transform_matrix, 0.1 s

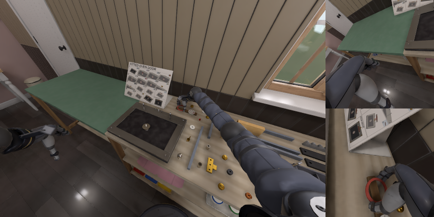R 744 -276 27, -1 0 -100, 98 22 -1, 60, tips 16 9 124, 24 84 126, 6 83 125, -10 40 60, -21 40 54. L 440 360 185, 0 0 -100, -99 -15 0, 96, tips 15 12 123, 21 -106 124, 4 -106 125, -13 -107 122, -28 -104 102. Base. Head -10 42. Camera 133 -15 599, 73 -13 -67, -18 -98 0
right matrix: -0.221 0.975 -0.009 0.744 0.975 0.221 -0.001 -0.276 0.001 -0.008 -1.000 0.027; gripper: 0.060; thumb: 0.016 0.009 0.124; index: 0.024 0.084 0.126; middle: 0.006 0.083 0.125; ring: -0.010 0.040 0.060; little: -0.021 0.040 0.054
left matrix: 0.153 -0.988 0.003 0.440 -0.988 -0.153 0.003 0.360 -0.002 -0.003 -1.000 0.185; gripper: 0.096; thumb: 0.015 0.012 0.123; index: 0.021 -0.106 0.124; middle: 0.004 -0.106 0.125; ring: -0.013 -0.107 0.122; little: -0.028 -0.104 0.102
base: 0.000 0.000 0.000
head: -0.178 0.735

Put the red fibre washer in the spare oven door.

right matrix: -0.221 0.975 -0.008 0.741 0.975 0.221 0.000 -0.271 0.001 -0.008 -1.000 0.063; gripper: 0.045; thumb: 0.016 0.024 0.123; index: 0.023 0.076 0.125; middle: 0.006 0.074 0.124; ring: -0.010 0.041 0.057; little: -0.021 0.040 0.052
left matrix: 0.153 -0.988 0.003 0.440 -0.988 -0.153 0.003 0.361 -0.002 -0.004 -1.000 0.185
